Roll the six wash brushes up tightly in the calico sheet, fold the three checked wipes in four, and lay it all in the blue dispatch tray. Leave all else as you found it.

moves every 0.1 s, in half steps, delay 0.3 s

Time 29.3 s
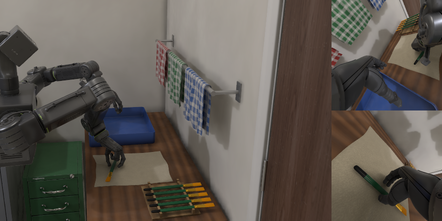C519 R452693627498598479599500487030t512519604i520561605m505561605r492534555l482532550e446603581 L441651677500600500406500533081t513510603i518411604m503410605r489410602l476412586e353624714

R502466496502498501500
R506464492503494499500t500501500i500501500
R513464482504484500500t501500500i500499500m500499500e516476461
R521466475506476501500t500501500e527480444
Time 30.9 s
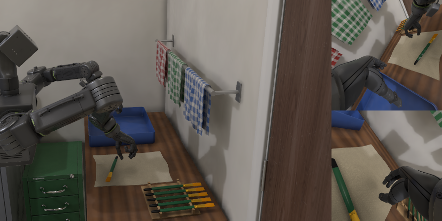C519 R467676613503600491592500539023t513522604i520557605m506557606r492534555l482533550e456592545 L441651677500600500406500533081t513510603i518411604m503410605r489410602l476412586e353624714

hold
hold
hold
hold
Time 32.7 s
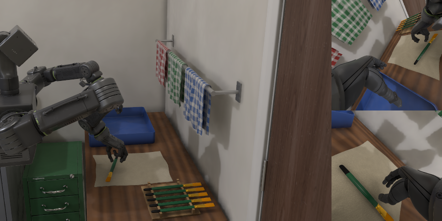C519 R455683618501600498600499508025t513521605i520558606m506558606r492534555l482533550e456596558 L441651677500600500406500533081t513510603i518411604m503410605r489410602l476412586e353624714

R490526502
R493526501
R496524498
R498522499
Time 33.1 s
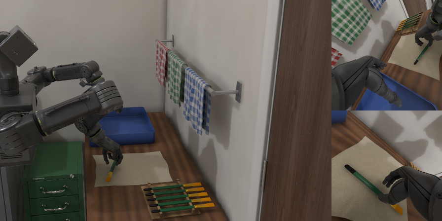C519 R451687620500600500600500495025t513521605i520558606m506558606r492534555l482533550e455600565 L441651677500600500406500533081t513510603i518411604m503410605r489410602l476412586e353624714

R499518497
R499512497
R499506497
hold
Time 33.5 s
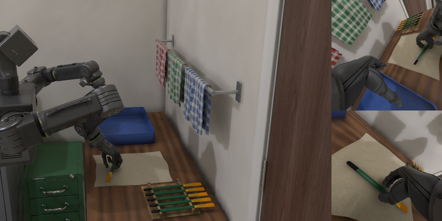C519 R450691620500600500600500494025t513521605i520558606m506558606r492534555l482533550e455604566 L441651677500600500406500533081t513510603i518411604m503410605r489410602l476412586e353624714

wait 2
Rt500506500i500493500m500494500
hold
Ri500493500m500494500
Rt500502499i500496499m500498499
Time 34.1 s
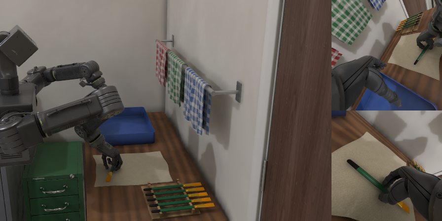C519 R451693620500600500600500494025t513521605i520558606m506558606r492534555l482533550e455605567 L441651677500600500406500533081t513510603i518411604m503410605r489410602l476412586e353624714

Rt500507498i499495498m499496498r500500499l501500499
Rt500508498i499495498m499496498r500500497l501500498
hold
Rl500500498
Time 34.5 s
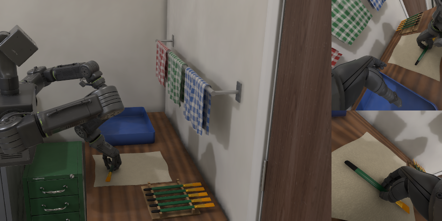C519 R451693620500600500600500494012t513526604i520551606m506552606r492534555l482533550e455605567 L441651677500600500406500533081t513510603i518411604m503410605r489410602l476412586e353624714

Rr500500498l500500498
Rr500500498l500500498
Rr500500498l500500498
hold
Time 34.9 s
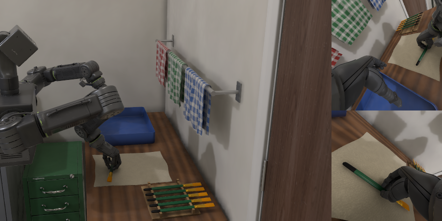C519 R450693620500600500600500494007t512530604i519548605m505550604r492534553l482533548e455605567 L441651677500600500406500533081t513510603i518411604m503410605r489410602l476412586e353624714

Rt501504499r500500499
Rt500501500i500499500m500499500
Rt500499500i500501500m500501500r500500501l500500501
Rt500499500i500502500m500502500
Rt500498500i500502500m500503500
Rt500497500i500503500m500503500
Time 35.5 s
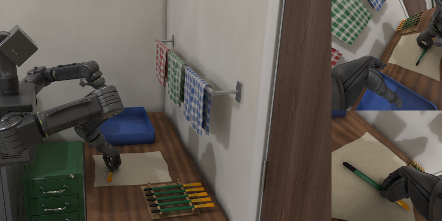C519 R451693620500600500600500494007t512529604i519548605m505550604r492533550l482533545e455605567 L441651677500600500406500533081t513510603i518411604m503410605r489410602l476412586e353624714

Rt500497500i500504500m500503500
Ri500503500
Rt500498500i500503500r500500502l500500501
Rt500498500i500502500m500502500
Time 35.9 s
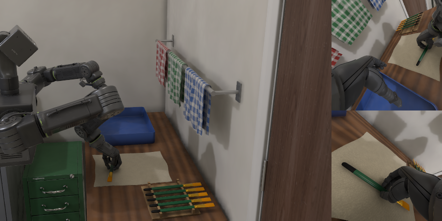C519 R451693620500600500600500494012t512527604i519551605m505552604r492533551l482533546e455605567 L441651677500600500406500533081t513510603i518411604m503410605r489410602l476412586e353624714

Ri500502501m500502501l500500501
Rr500500502l500500501
Rl500500501
Rl500500501
Rr500500501l501500502
hold
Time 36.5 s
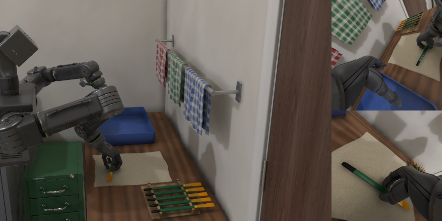C519 R451693620500600500600500494020t512523604i520556606m505556605r492533554l482533548e455605567 L441651677500600500406500533081t513510603i518411604m503410605r489410602l476412586e353624714

Rl500500501
hold
R498502499
hold
R499504497
R499504497
R499498497i501501500
Rt501499500m501500500
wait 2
Ri500501499
Ri500500499
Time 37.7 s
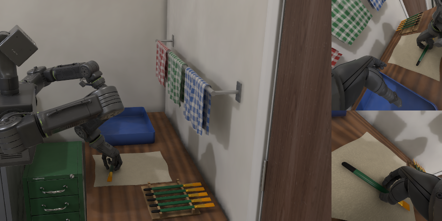C519 R451693620500600500600500494021t513523604i520556606m505556605r492533555l482533550e455606567 L441651677500600500406500533081t513510603i518411604m503410605r489410602l476412586e353624714

hold
Rt500504500i500497500m500495500
Ri500497501
Ri500497501m500495500
Rt500503500i500496500
Rt500501500i499498500
Rt500506499i499497499m499496499r500501499l501500499
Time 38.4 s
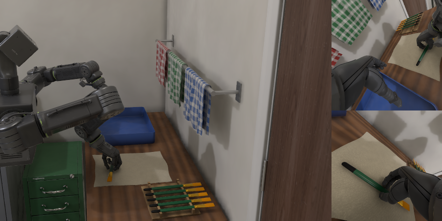C519 R451693620500600500600500494016t513525604i520554605m506553605r492533555l482533550e455606567 L441651677500600500406500533081t513510603i518411604m503410605r489410602l476412586e353624714

Rt500507498i499497499m499495498r500500497l501500498
Ri500497499
Rl500500498
Rr500500498l500500498
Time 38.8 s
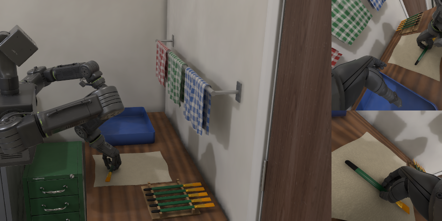C519 R451693620500600500600500494011t513527604i520551605m506550605r492534555l482533550e455606567 L441651677500600500406500533081t513510603i518411604m503410605r489410602l476412586e353624714

Rr500500498
Rr500500498l500500498
hold
hold
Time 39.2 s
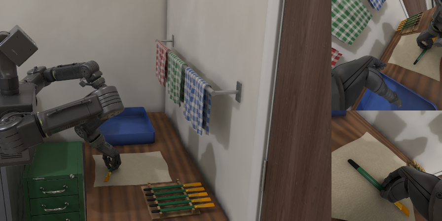C519 R451693620500600500600500494007t513530603i520550605m505548605r492533552l482533547e455605567 L441651677500600500406500533081t513510603i518411604m503410605r489410602l476412586e353624714

R498500499499500497500r499501499l500501499
R498498499
R499496497
R501494498
R501494498500496500500i499498499r500501499
